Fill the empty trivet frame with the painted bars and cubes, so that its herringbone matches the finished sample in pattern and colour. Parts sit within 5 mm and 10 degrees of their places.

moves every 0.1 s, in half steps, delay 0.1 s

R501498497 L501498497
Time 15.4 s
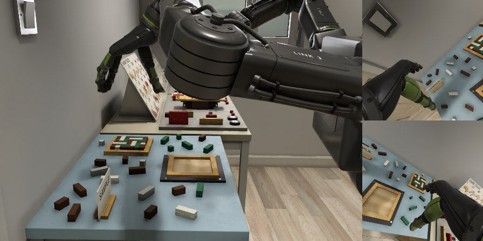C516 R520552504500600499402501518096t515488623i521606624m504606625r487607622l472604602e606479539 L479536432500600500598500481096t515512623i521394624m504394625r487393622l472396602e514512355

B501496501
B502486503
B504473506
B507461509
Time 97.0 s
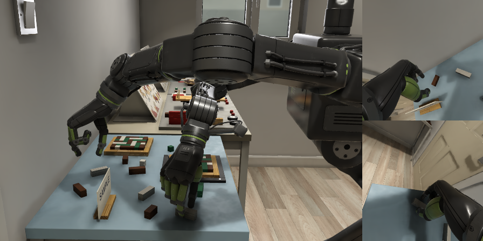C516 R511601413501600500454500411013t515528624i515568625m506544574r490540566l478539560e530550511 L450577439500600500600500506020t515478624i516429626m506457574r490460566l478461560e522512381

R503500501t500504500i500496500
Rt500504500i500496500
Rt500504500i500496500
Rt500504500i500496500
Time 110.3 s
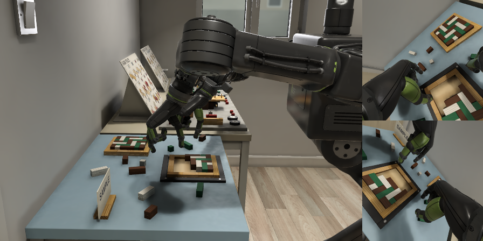C516 R513590502500600500405500467020t515523624i515571625m507544574r490540566l478539559e563546586 L494585470519598499598481494044t515494624i515413625m506456574r490460566l479461559e517512396

R512506389500526500500 L413474462501506519500
R512506389502526499500 L418476464502504516500e509490478
R514504388502526499500 L427478469501504515500e508494480
R512504387500526500500e442516361 L436480472502504512500e505502483
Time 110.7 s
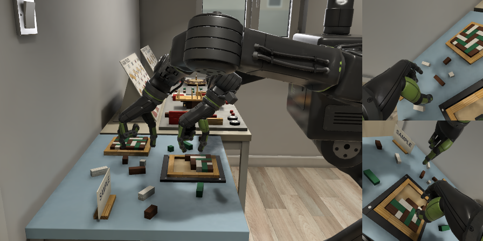C516 R516591478500600500401500486020t515523624i515571625m507544574r490540566l478539559e543555561 L475580462506600499599494490044t515494624i515413625m506456574r490460566l479461559e519510390

R512506389500524500500e450488365 L449484478502502510500
R512504393500522500500e455460374 L460486483
R511504404500518500500e467452388 L472490489501500504500
R510504417498514501500e484468406 L483494495
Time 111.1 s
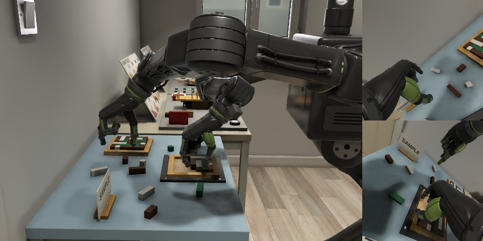C516 R518593454501600501400501504020t515523624i515571625m507544574r490540566l478539559e531553532 L464577458501600500599499489044t515494624i515413625m506456574r490460566l479461559e520510387

R507506433498510501500 L493496498
R507510450500508500500
R505514473
R503516490
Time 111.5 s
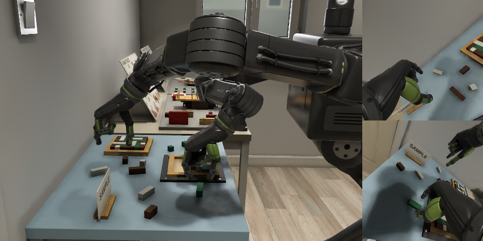C516 R519595441501600501401500512020t515523624i515571625m507544574r490540566l478539559e530550514 L462577457500600501599500489044t515494624i515413625m506456574r490460566l479461559e520511387

R502510499498500501500
R503502501
hold
hold
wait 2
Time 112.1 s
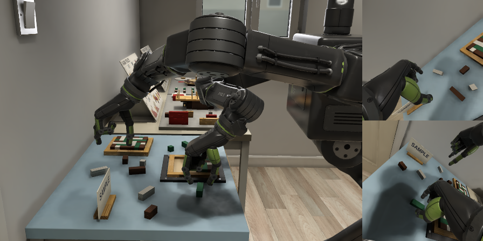C516 R519597440500600500401500512020t515523624i515571625m507544574r490540566l478539559e531552513 L462577457500600501599500489044t515494624i515413625m506456574r490460566l479461559e520511387

R501498504 L504496505
hold
hold
hold
R501508504t500505500i500497500
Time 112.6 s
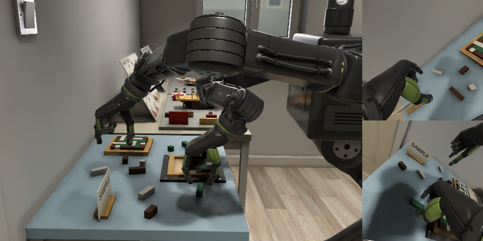C516 R519597440500600500401500512020t515523624i515571625m507544574r490540566l478539559e531552513 L462577458500600501599500489044t515494624i515413625m506456574r490460566l479461559e520511387

R501518504
R501518502500502500500i500497500
R503512501t500504500i500497500
Ri500497500
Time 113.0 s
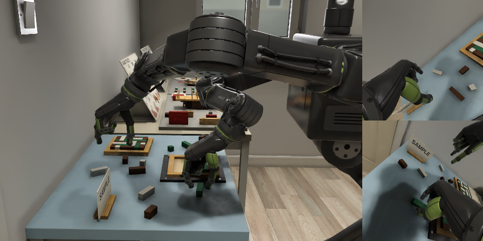C516 R519600440500600500401500512014t515527624i515568625m507544574r490540566l478539559e531553513 L462577458500600501599500489044t515494624i515413625m506456574r490460566l479461559e520511387

Rt500503500i500497500
Rt500503500i500497500
Rt500503500i500497500
R501498502t500503500i500497500
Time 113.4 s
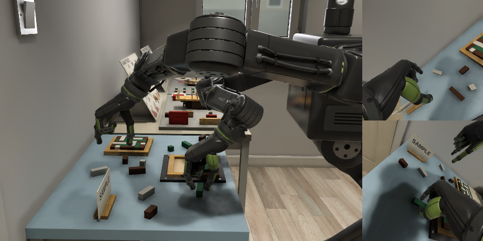C516 R519601440500600500401500513008t515531624i516564625m507544574r490540566l478539559e531554513 L462577458500600501599500489044t515494624i515413625m506456574r490460566l479461559e520511387

Rt500503500i500497500
Rt500503500i500496500
Rt500504500i500496500
R501494502t500502499i500498499 L499500503
R501480504t500506498i501494498m500500498r500500498l501501499 L489512510498498501500
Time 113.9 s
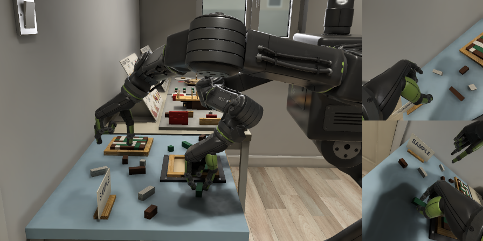C516 R519601440500600500401500513004t515533625i515562626m507544574r490540566l478539559e531554513 L462577458500600501599500489044t515494624i515413625m506456574r490460566l479461559e520511387

R500464511t501510496i502490496m500500497r500500497l501501497 L477524519498492501500
R491456540498496501500e487470541 L467536527500468500500
R481456569498494501500t501510497m500500497r500500497e483454576 L464546530500444500500
R478470589500492500500m500500497r500500497l500500498e488450596 L467550531498432501500
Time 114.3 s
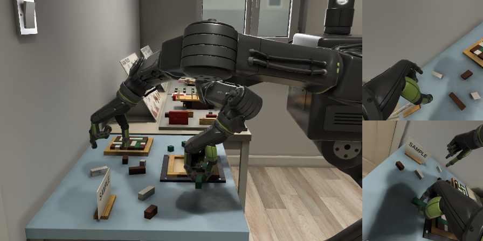C516 R518595444500600500401500511003t515534624i516560625m507544571r490540563l479540557e530550517 L457582461500600500600500499044t515494624i515413625m506456574r490460566l479461559e517514395

R477484594500490500500m500500497l500500498e501464602 L469546526498432501500
R476492592500490500500m500500497r500500497l500500498e514480606 L475540520498444501500
R477496587500492500500m500500497l500501498e522488601 L482534515501460502500
R480498578502492499500e524486589 L488526509501478502500
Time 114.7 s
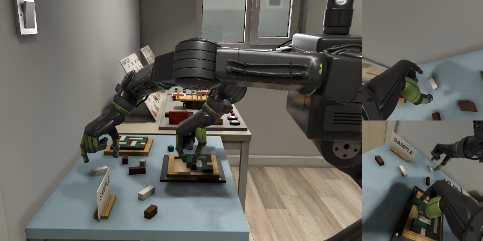C516 R512591463500600500400500505003t515535624i516561625m507544568r490540560l479540555e530543539 L450592466501600500589499545044t515494624i515413625m506456574r490460566l479461559e514522416

R484500566502494499500m500500497r500501498l500501498 L495516504
R486502550500496500500 L498506501
R490506536
R497512520m500501498r500501498l500501499
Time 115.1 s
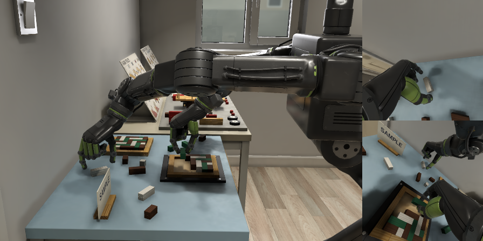C516 R508591478500600500400500500003t515535624i516561625m507544564r490541558l478541552e535541555 L448597468500600500584500554044t515494624i515413625m506456574r490460566l479461559e515527422

R500514506
R502508499
Rr499502499
hold
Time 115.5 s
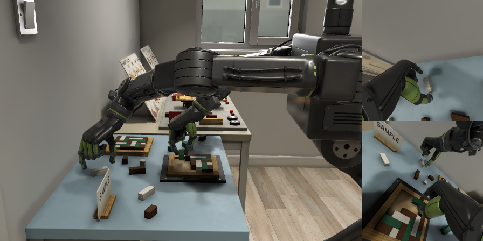C516 R507594481500600500400500500003t515535624i516561625m507545563r490542556l478542551e537542558 L448597468500600500585500553044t515494624i515413625m506456574r490460566l479461559e515527422

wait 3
R501498497 L503498497
hold
R501498497
hold
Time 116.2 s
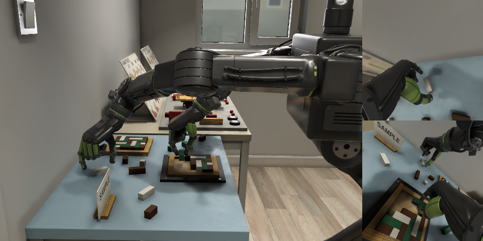C516 R507594480500600500400500500003t515535624i516561625m507545562r490543556l478542551e536542558 L448597468500600500585500553044t515494624i515413625m506456574r490460566l479461559e515527422

hold
R502510499 L502504499
R502520499500502500500 L501512497
R502520499 L501516497
R502514499 L502514499
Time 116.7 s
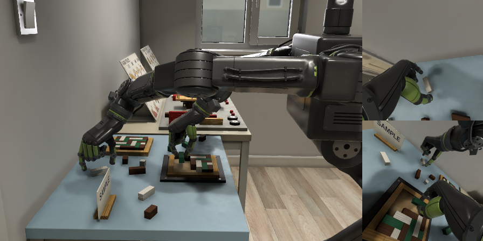C516 R507596480500600500400500501003t515535624i516561625m507545562r490543556l478542551e537543558 L448598467500600500585500553044t515494624i515413625m506456574r490460566l479461559e515527422

R503508501 L502510499
R501504504 L502504499
R501502504 L502500499
hold
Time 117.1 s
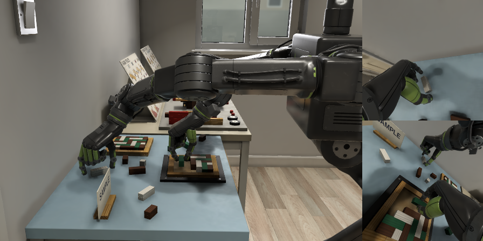C516 R507599481501600500400501501003t515535624i516561625m507545562r490543556l478542551e537545558 L448601467500600500585500553044t515494624i515413625m506456574r490460566l479461559e515529422

hold
hold
Rt501505499i500495499 Lt500494500i500505500
R500496500t499500500i500499500 L504498499
Rt500498500i500502500 Li500505500
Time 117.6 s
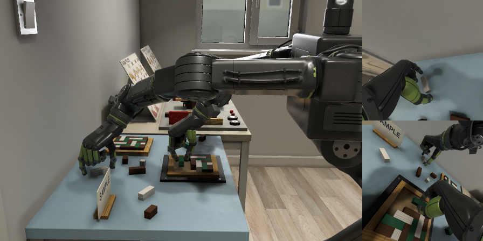C516 R507599481500600500400500501004t515534624i516561625m507545562r490543556l478542551e537545558 L448601468500600500585500553043t515493624i515413625m506456574r490460566l479461559e515529422

R499496498499500498500t500498500i500502500 L501498497498500501500t500496500i500505500
R497496499501500485500 Li500505500
R494494500501498468500i500501500e493478498 Lt500497500i500505500
R493492498500498460500t500498500m500499503r500498502l500499502 Lt500497500i500505500
